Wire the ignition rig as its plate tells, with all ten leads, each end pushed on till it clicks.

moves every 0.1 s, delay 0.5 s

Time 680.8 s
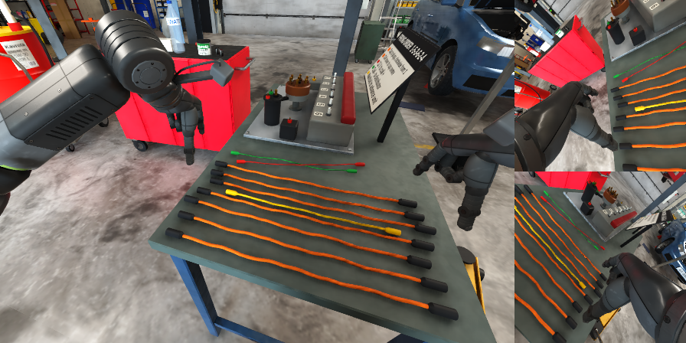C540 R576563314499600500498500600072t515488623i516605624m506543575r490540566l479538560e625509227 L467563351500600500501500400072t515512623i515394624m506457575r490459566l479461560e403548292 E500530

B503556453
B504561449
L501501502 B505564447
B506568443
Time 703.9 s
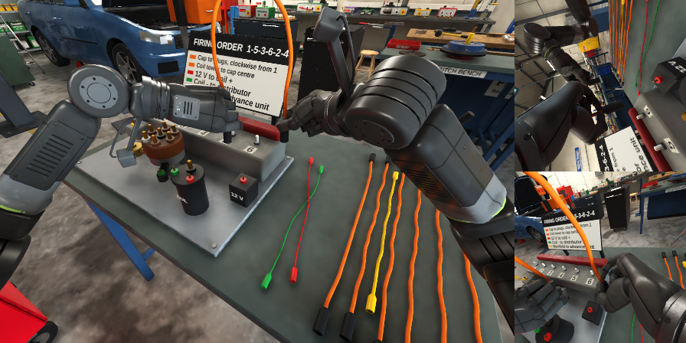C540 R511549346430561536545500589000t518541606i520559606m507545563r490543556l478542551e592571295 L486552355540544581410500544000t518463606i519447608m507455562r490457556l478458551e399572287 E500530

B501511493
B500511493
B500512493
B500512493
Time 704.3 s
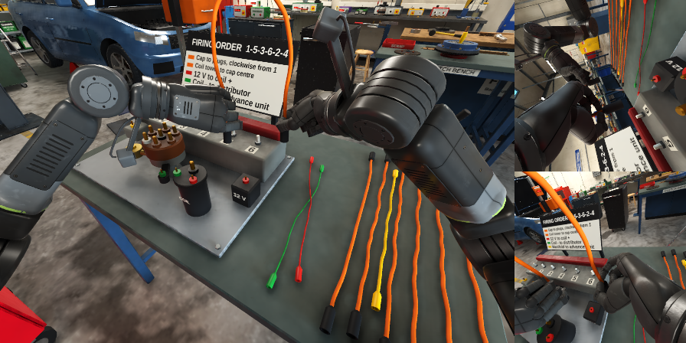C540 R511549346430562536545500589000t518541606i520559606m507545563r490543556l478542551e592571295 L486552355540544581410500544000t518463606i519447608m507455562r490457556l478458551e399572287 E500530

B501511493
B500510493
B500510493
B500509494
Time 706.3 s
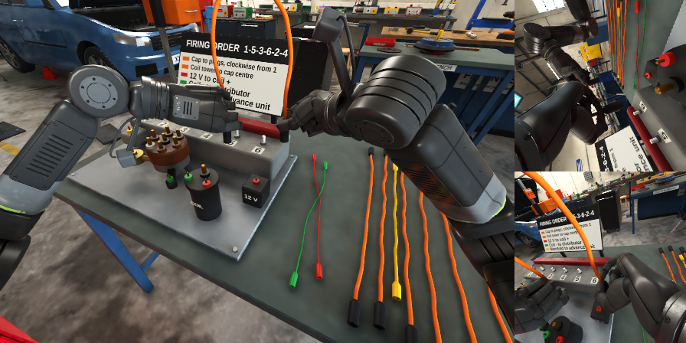C540 R511549346430562536545500589000t518541606i520559606m507545563r490543556l478542551e593571295 L486552355540544580410500544000t518463606i519447608m507455562r490457556l478458551e400572287 E500530

B501503498
B500505497
B500505497
B500506496
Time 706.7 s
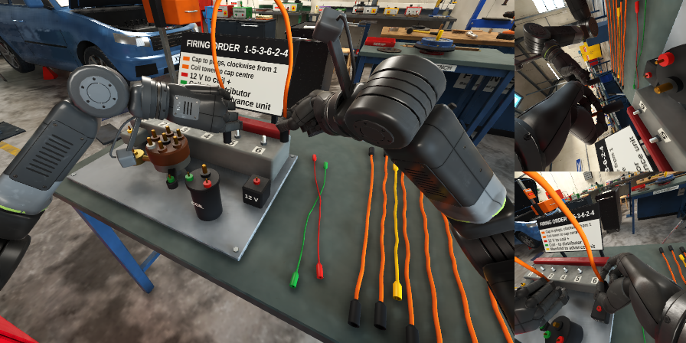C540 R511549346430562536545500589000t518541606i520559606m507545563r490543556l478542551e593571295 L486552355540544580410500544000t518463606i519447608m507455562r490457556l478458551e400572287 E500530

B500506496
B500507496
B500508495
B500509495
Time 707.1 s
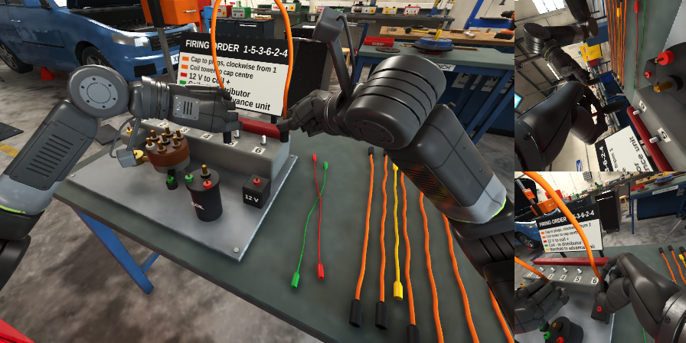C540 R511549346430562536545500589000t518541606i520559606m507545563r490543556l478542551e592571295 L486552355540544580410500544000t518463606i519447608m507455562r490457556l478458551e399572287 E500530

B500509494
B501509494
B501510493
B501510494
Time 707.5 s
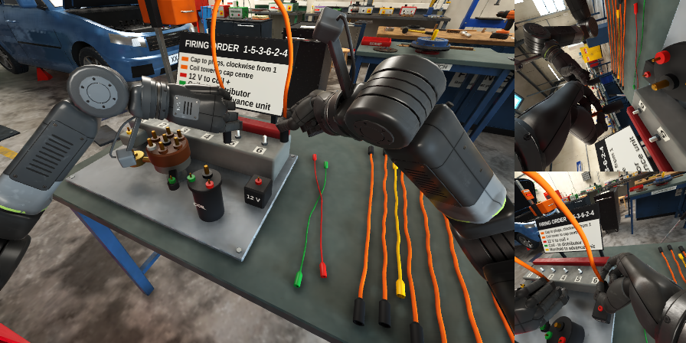C540 R511549346430562536545500589000t518541606i520559606m507545563r490543556l478542551e592571295 L486552355540544581410500544000t518463606i519447608m507455562r490457556l478458551e399572287 E500530

B500511493
B500511493
B500511493
B500511493
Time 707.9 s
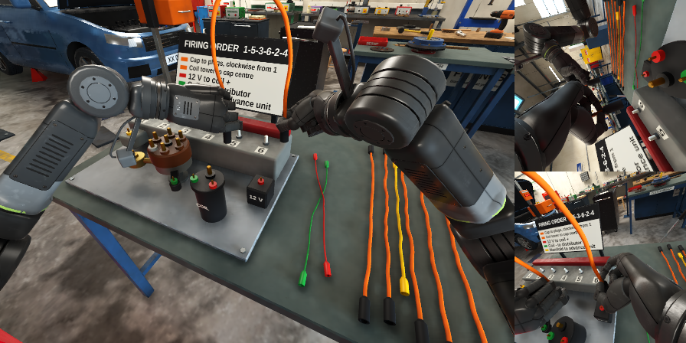C540 R511549346430562536545500589000t518541606i520559606m507545563r490543556l478542551e592571295 L486552355540544581410500544000t518463606i519447608m507455562r490457556l478458551e399572287 E500530

B501511493
B501511493
B501511493
B500512493
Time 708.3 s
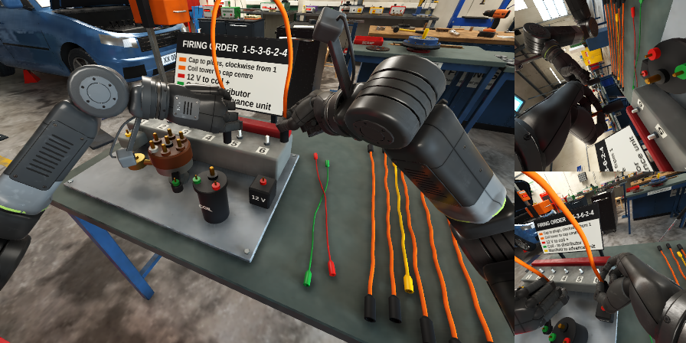C540 R511549346430562536545500589000t518541606i520559606m507545563r490543556l478542551e592571295 L486552355540544580410500544000t518463606i519447608m507455562r490457556l478458551e399572287 E500530

B500511493
B500511493
B500510493
B500510493
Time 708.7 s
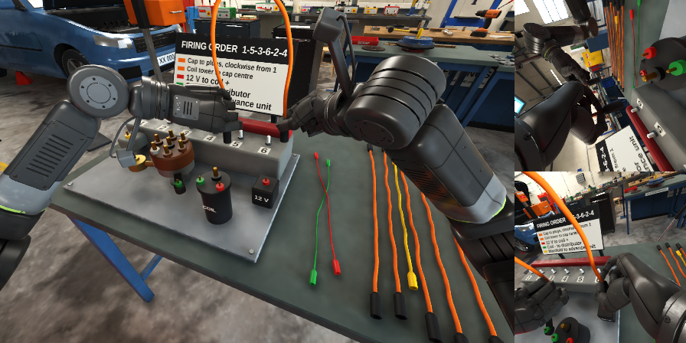C540 R511549346430562536545500589000t518541606i520559606m507545563r490543556l478542551e592571295 L486552355540544580410500544000t518463606i519447608m507455562r490457556l478458551e399572287 E500530

B501510494
B501509495
B500509495
B500508495
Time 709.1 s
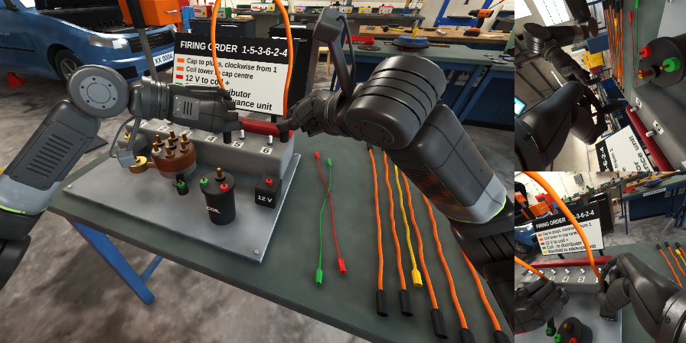C540 R511549346430562536545500589000t518541606i520559606m507545563r490543556l478542551e592571295 L486552355540544581410500544000t518463606i519447608m507455562r490457556l478458551e399572287 E500530

B500507495
B500506496
B500506496
B501506496
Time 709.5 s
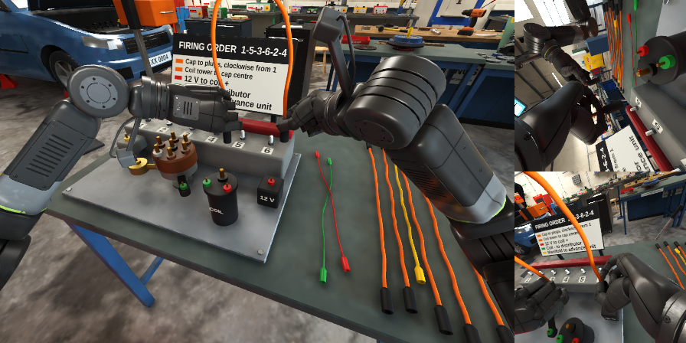C540 R511549346430562536545500589000t518541606i520559606m507545563r490543556l478542551e592571295 L486552355540544580410501544000t518463606i519447608m507455562r490457556l478458551e400572287 E500530

B500505497
B500503498
B500502499
B500502499
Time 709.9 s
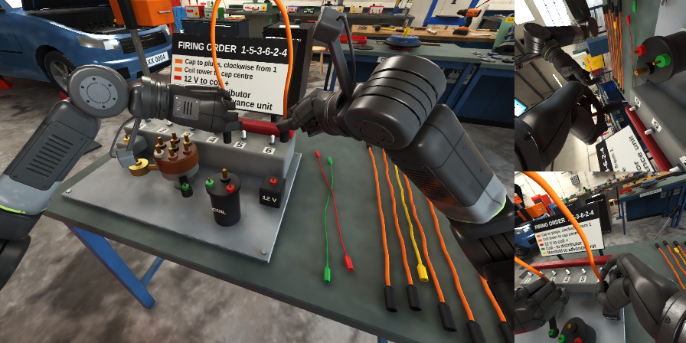C540 R511549346430562536545500589000t518541606i520559606m507545563r490543556l478542551e592571295 L486552355540544580410500544000t518463606i519447608m507455562r490457556l478458551e399572287 E500530

hold
hold
B500501499
hold
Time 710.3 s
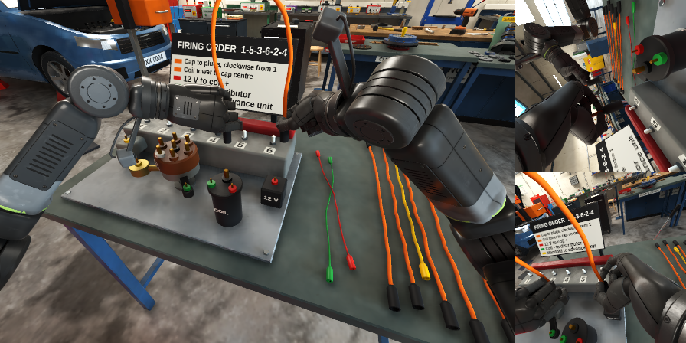C540 R511549346430562536545500589000t518541606i520559606m507545563r490543556l478542551e593571295 L486552355540544580410501544000t518463606i519447608m507455562r490457556l478458551e400572287 E500530

B500502498
B501503498
B501505497
B500505497
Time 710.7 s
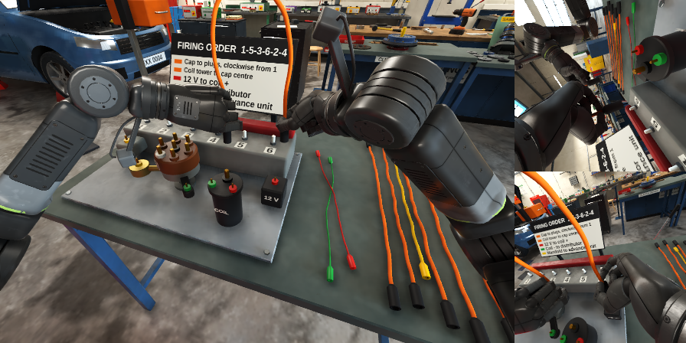C540 R511549346430562536545500589000t518541606i520559606m507545563r490543556l478542551e593571295 L486552355540544580410500544000t518463606i519447608m507455562r490457556l478458551e400572287 E500530

B500506497
B500506496
B500507495
B500507495
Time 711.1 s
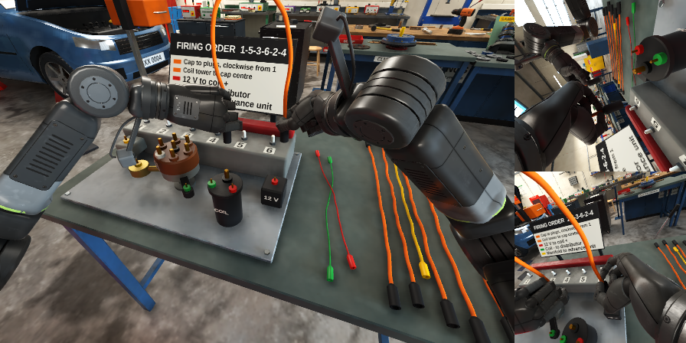C540 R511549346430561536545500589000t518541606i520559606m507545563r490543556l478542551e592571295 L486552355540544581410500544000t518463606i519447608m507455562r490457556l478458551e399572287 E500530

B500508495
B500509495
B501510494
B501510494
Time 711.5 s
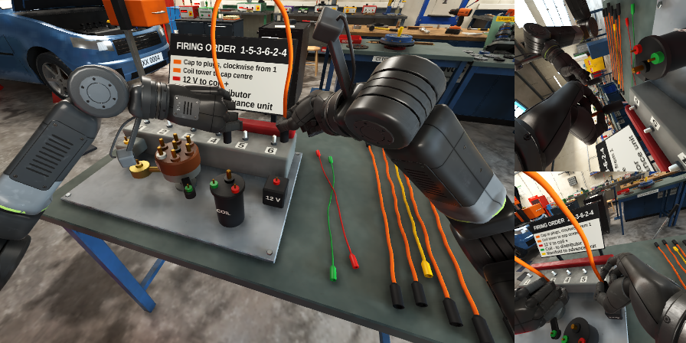C540 R511549346430562536545500589000t518541606i520559606m507545563r490543556l478542551e592571295 L486552355540544580410500544000t518463606i519447608m507455562r490457556l478458551e399572287 E500530

B500510493
B500511493
B500511493
B501511493
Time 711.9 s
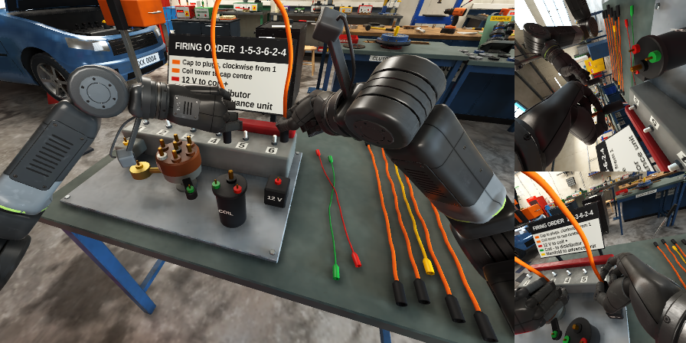C540 R511549346430562536545500589000t518541606i520559606m507545563r490543556l478542551e592571295 L486552355540544580410500544000t518463606i519447608m507455562r490457556l478458551e399572287 E500530

B501511493
B501511493
B500511493
B500512493
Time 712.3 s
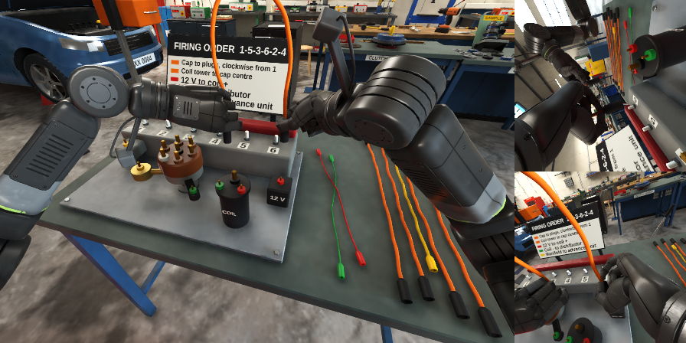C540 R511549346430561536545500589000t518541606i520559606m507545563r490543556l478542551e592571295 L486552355540544580410500544000t518463606i519447608m507455562r490457556l478458551e399572287 E500530

B500512493
B500511493
B500510493
B501510493
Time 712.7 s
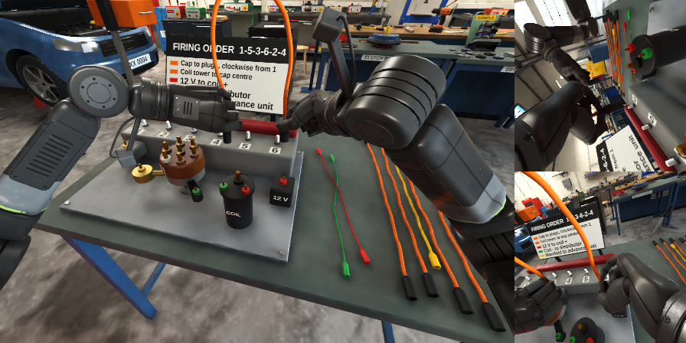C540 R511549346430562536545500589000t518541606i520559606m507545563r490543556l478542551e592571295 L486552355540544580410501544000t518463606i519447608m507455562r490457556l478458551e399572287 E500530

B501510493
B501510494
B500510494
B500509494
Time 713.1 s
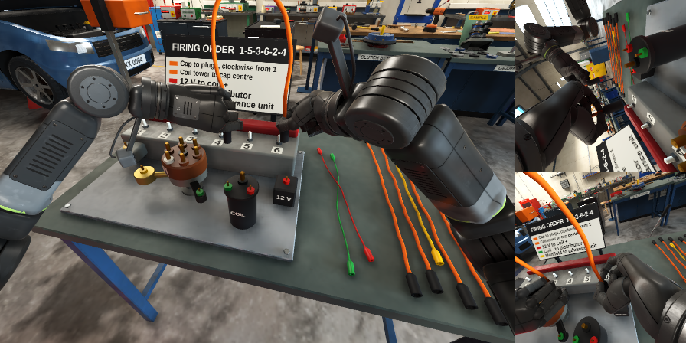C540 R511549346430562536545500589000t518541606i520559606m507545563r490543556l478542551e593571295 L486552355540544581410501544000t518463606i519447608m507455562r490457556l478458551e400572287 E500530

B500508494
B500508495
B500507496
B500506496
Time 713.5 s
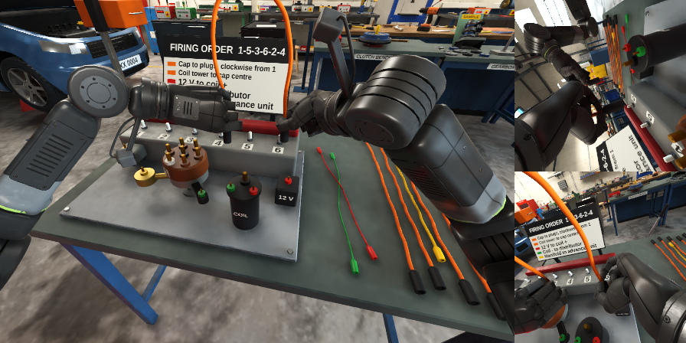C540 R511549346430562536545500589000t518541606i520559606m507545563r490543556l478542551e592571295 L486552355540544580410500544000t518463606i519447608m507455562r490457556l478458551e399572287 E500530

B500506497
B500505497
B501504497
B501503498
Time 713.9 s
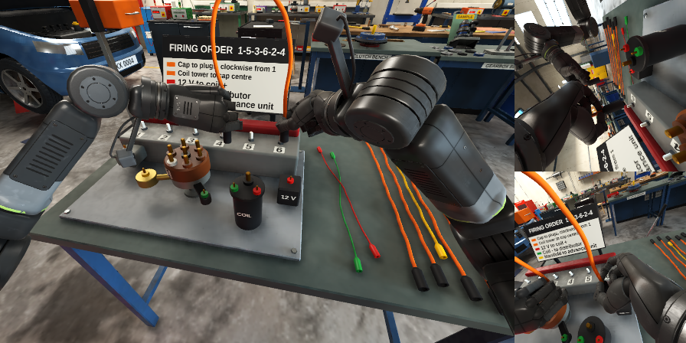C540 R511549346430562536545500589000t518541606i520559606m507545563r490543556l478542551e592571295 L486552355540544580410500544000t518463606i519447608m507455562r490457556l478458551e399572287 E500530

B500503498
hold
hold
B500501500
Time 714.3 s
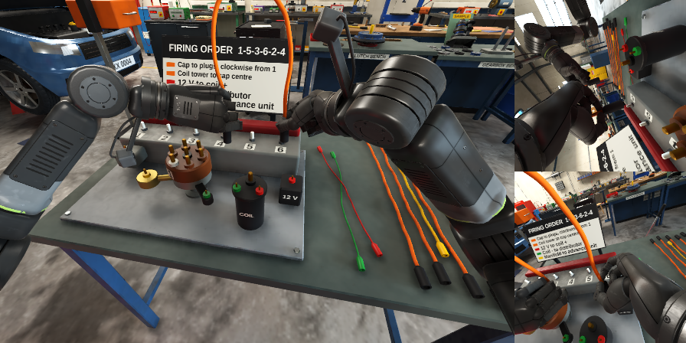C540 R511549346430562536545500589000t518541606i520559606m507545563r490543556l478542551e593571295 L486552355540544580410501544000t518463606i519447608m507455562r490457556l478458551e400572287 E500530

hold
B500502499
B500502498
B500504497
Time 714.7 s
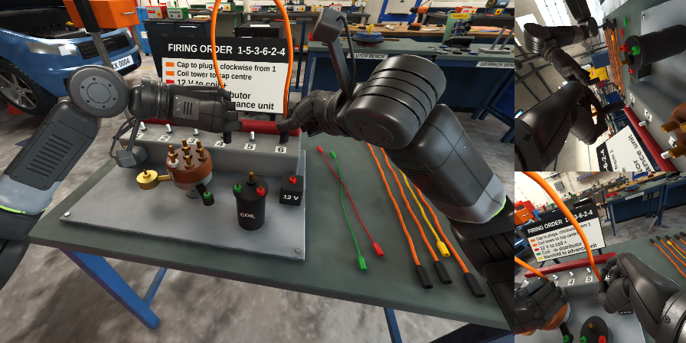C540 R511549346430562536545500589000t518541606i520559606m507545563r490543556l478542551e593571295 L486552355540544580410501544000t518463606i519447608m507455562r490457556l478458551e400572287 E500530

B500504497
B500505497
B501506497
B501507496
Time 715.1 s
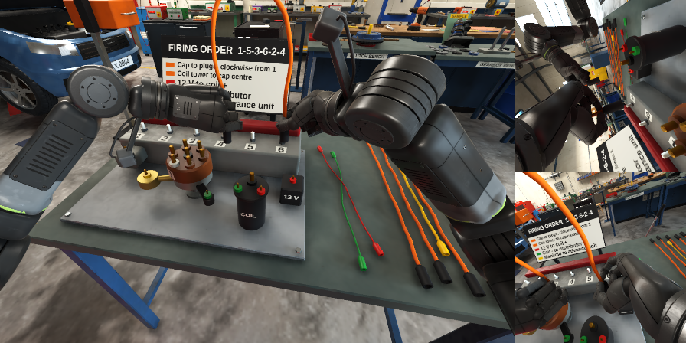C540 R511549346430562536545500589000t518541606i520559606m507545563r490543556l478542551e592571295 L486552355540544580410500544000t518463606i519447608m507455562r490457556l478458551e400572287 E500530

B500507495
B500508495
B500509495
B500509494
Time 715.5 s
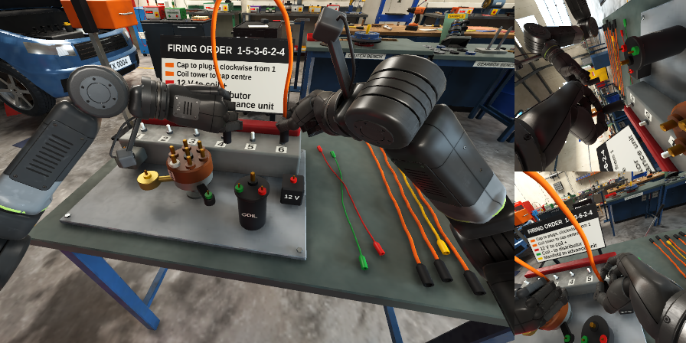C540 R511549346430562536545500589000t518541606i520559606m507545563r490543556l478542551e592571295 L486552355540544580410500544000t518463606i519447608m507455562r490457556l478458551e399572287 E500530

B500509494
B501510494
B501511494
B500511493
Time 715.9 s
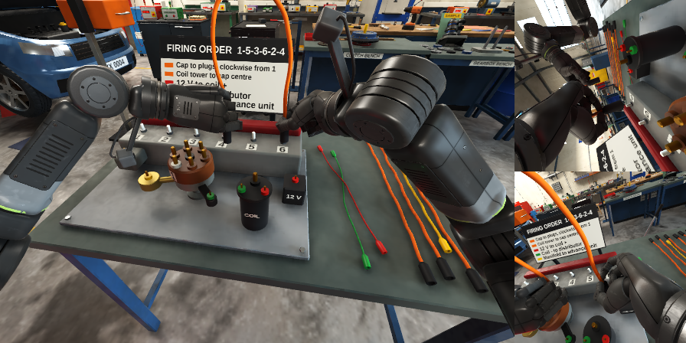C540 R511549346430562536545500589000t518541606i520559606m507545563r490543556l478542551e592571295 L486552355540544580410500544000t518463606i519447608m507455562r490457556l478458551e399572287 E500530

B500511493
B500511492
B501511493
B501511493
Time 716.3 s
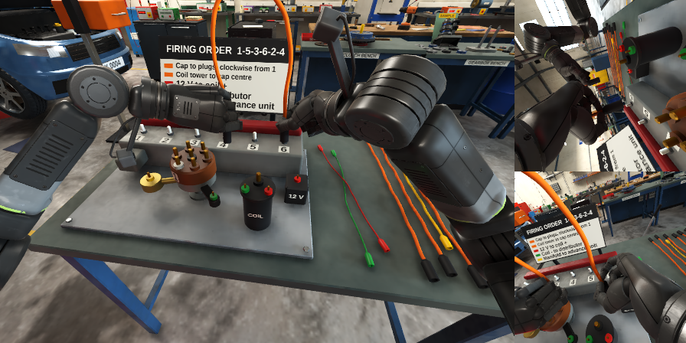C540 R511549346430561536545500589000t518541606i520559606m507545563r490543556l478542551e592571295 L486552355540544581410500544000t518463606i519447608m507455562r490457556l478458551e399572287 E500530

B501511493
B500511492
B500511493
B500511493
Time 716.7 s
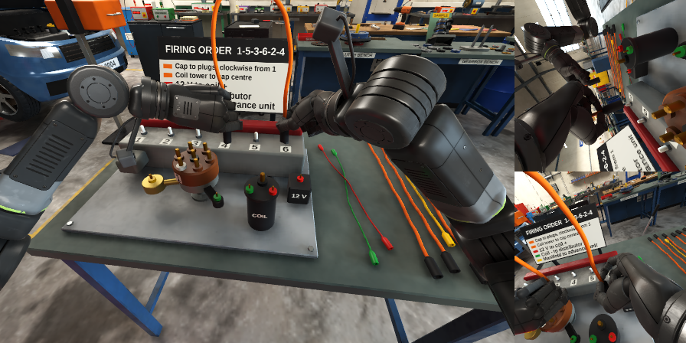C540 R511549346430562536545500589000t518541606i520559606m507545563r490543556l478542551e592571295 L486552355540544581410500544000t518463606i519447608m507455562r490457556l478458551e399572287 E500530

B500511493
B500511493
B501510494
B501509494
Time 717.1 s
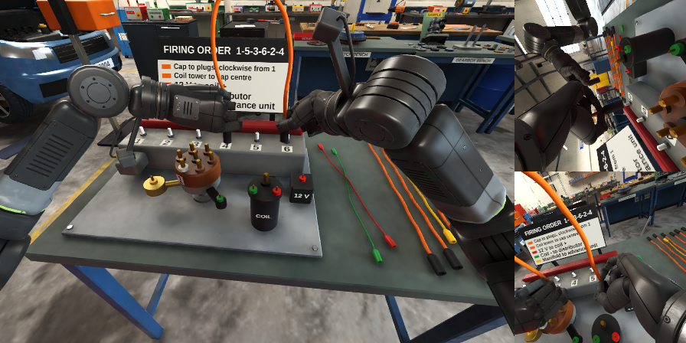C540 R511549346430562536545500589000t518541606i520559606m507545563r490543556l478542551e592571295 L486552355540544580410501544000t518463606i519447608m507455562r490457556l478458551e399572287 E500530

B500509494
B500509495
B500508495
B500507496
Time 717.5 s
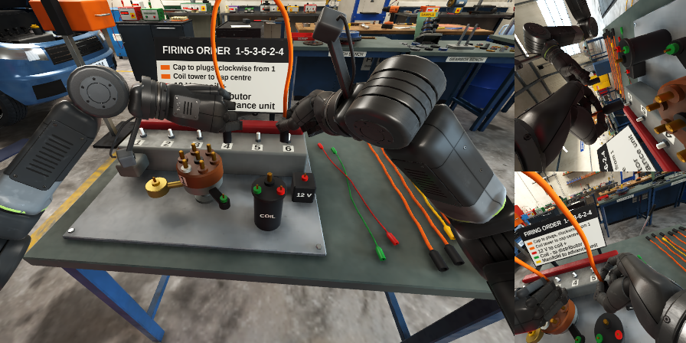C540 R511549346430562536545500589000t518541606i520559606m507545563r490543556l478542551e592571295 L486552355540544581410500544000t518463606i519447608m507455562r490457556l478458551e399572287 E500530

B500506496
B501506497
B501505497
B500504497
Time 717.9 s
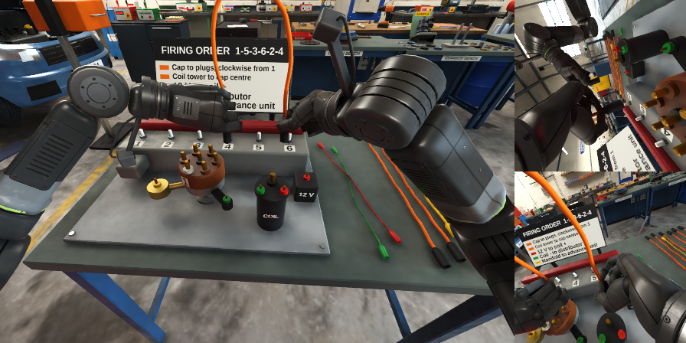C540 R511549346430562536545500589000t518541606i520559606m507545563r490543556l478542551e592571295 L486552355540544580410500544000t518463606i519447608m507455562r490457556l478458551e399572287 E500530

B500503497
B500502498
B500502499
hold
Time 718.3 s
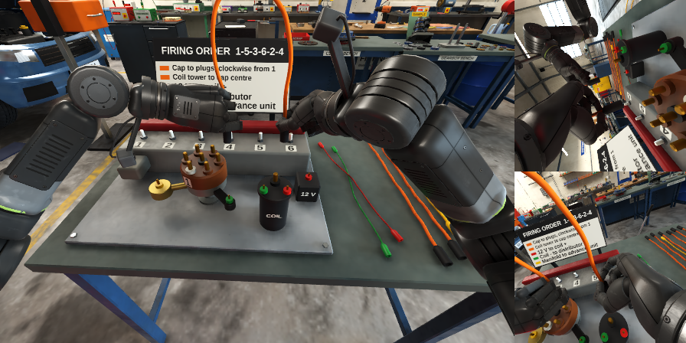C540 R511549346430562536545500589000t518541606i520559606m507545563r490543556l478542551e592571295 L486552355540544581410500544000t518463606i519447608m507455562r490457556l478458551e399572287 E500530

hold
B500501499
B500502499
B500504498
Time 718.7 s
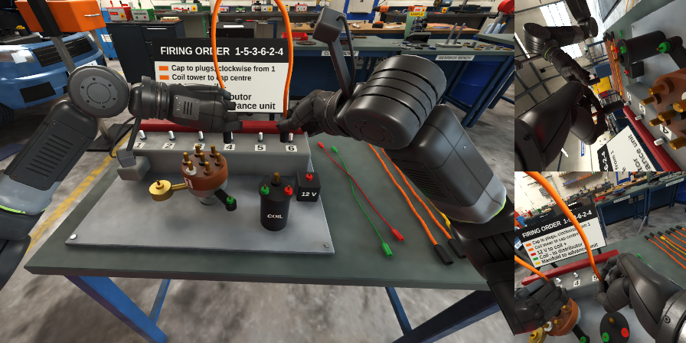C540 R511549346430562536545500589000t518541606i520559606m507545563r490543556l478542551e593571295 L486552355540544580410500544000t518463606i519447608m507455562r490457556l478458551e400572287 E500530

B500505497
B500506496
B500507495
B500508495
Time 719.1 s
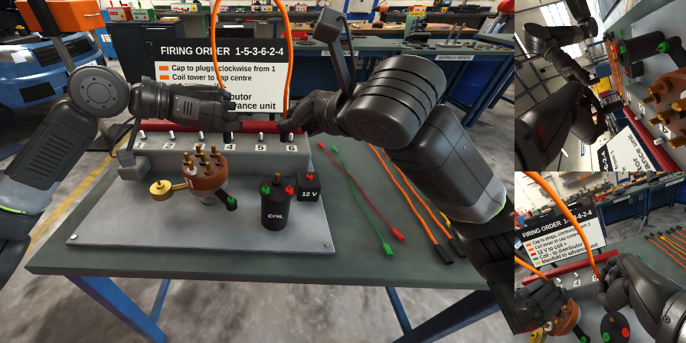C540 R511549346430562536545500589000t518541606i520559606m507545563r490543556l478542551e592571295 L486552355540544580410500544000t518463606i519447608m507455562r490457556l478458551e399572287 E500530

B501509494
B501509494
B500510494
B500510494
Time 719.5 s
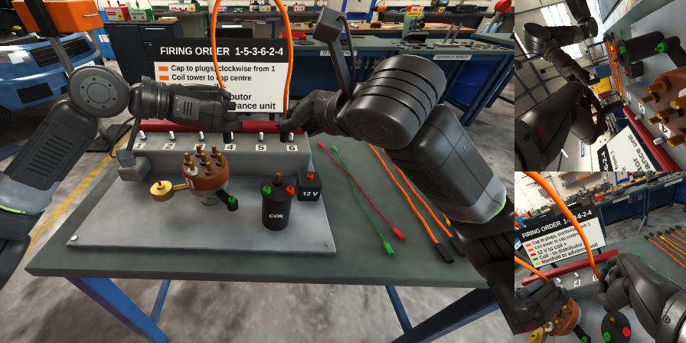C540 R511549346430562536545500589000t518541606i520559606m507545563r490543556l478542551e592571295 L486552355540544580410500544000t518463606i519447608m507455562r490457556l478458551e399572287 E500530

B500511493
B501511493
B501511493
B501511493
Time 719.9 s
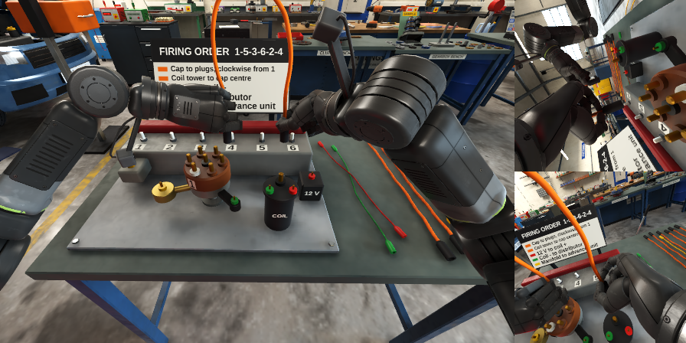C540 R511549346430562536545500589000t518541606i520559606m507545563r490543556l478542551e592571295 L486552355540544580410500544000t518463606i519447608m507455562r490457556l478458551e399572287 E500530

B500511493
B500511493
B500510493
B500510494
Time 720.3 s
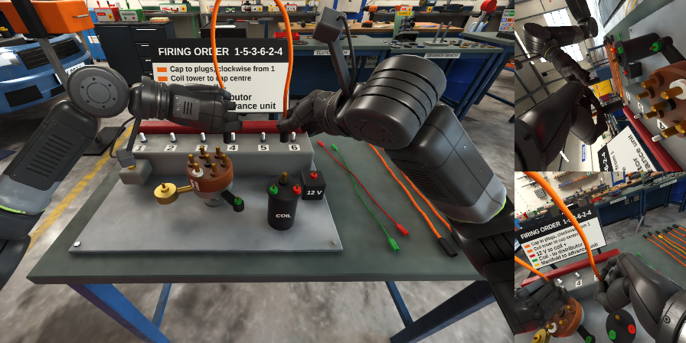C540 R511549346430562536545500589000t518541606i520559606m507545563r490543556l478542551e592571295 L486552355540544581410500544000t518463606i519447608m507455562r490457556l478458551e399572287 E500530

B500509495
B500508495
B501507495
B501507496
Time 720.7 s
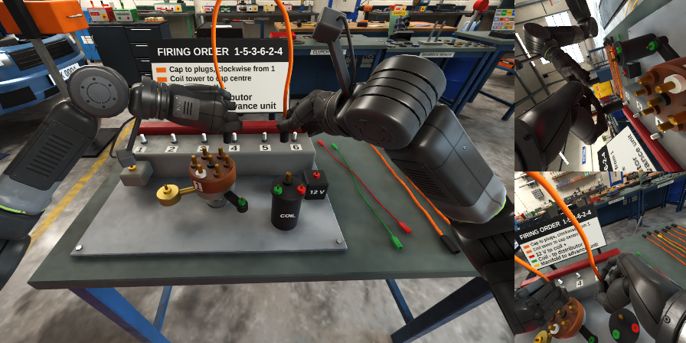C540 R511549346430562536545500589000t518541606i520559606m507545563r490543556l478542551e592571295 L486552355540544580410500544000t518463606i519447608m507455562r490457556l478458551e399572287 E500530

B500506496
B500504497
B500503498
hold
